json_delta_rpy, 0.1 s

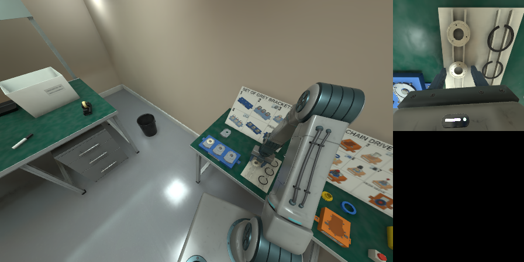R 488 -16 24, 0 1 -100, -22 -98 0, 60. Base. Camera -5 180 768, 60 25 -76, 39 -92 0

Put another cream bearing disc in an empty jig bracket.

{"arm": {"grip": 0.35}}
